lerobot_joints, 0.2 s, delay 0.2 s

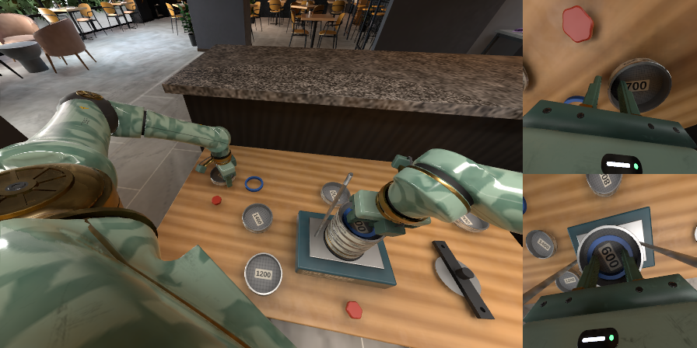R joints 112 18 -105 112 -122 81 43, 454 -6 202, 22 13 -97, 51 -86 0, 39. L joints 85 76 -106 101 99 -70 28, 416 448 30, 1 0 -100, 33 94 0, 30. Torso joints 264. Base. Camera 158 51 576, 51 43 -74, 64 -77 0
{"right_j1.pos": 111.9, "right_j2.pos": 18.4, "right_j3.pos": -105.2, "right_j4.pos": 112.5, "right_j5.pos": -122.0, "right_j6.pos": 81.3, "right_j7.pos": 42.6, "right_grip.pos": 36, "left_j1.pos": 85.4, "left_j2.pos": 76.2, "left_j3.pos": -106.4, "left_j4.pos": 100.6, "left_j5.pos": 98.8, "left_j6.pos": -70.2, "left_j7.pos": 28.0, "left_grip.pos": 28, "t1.pos": 263.6, "forward.pos": 0.0, "left.pos": 0.0, "turn_left.pos": 0.0}

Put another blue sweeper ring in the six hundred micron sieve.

{"right_j1.pos": 111.6, "right_j2.pos": 18.3, "right_j3.pos": -105.3, "right_j4.pos": 112.4, "right_j5.pos": -122.3, "right_j6.pos": 81.1, "right_j7.pos": 42.7, "right_grip.pos": 40, "left_j1.pos": 84.8, "left_j2.pos": 75.8, "left_j3.pos": -106.5, "left_j4.pos": 100.0, "left_j5.pos": 98.4, "left_j6.pos": -69.3, "left_j7.pos": 27.6, "left_grip.pos": 28, "t1.pos": 263.6, "forward.pos": 0.1, "left.pos": 0.1, "turn_left.pos": 0.0}
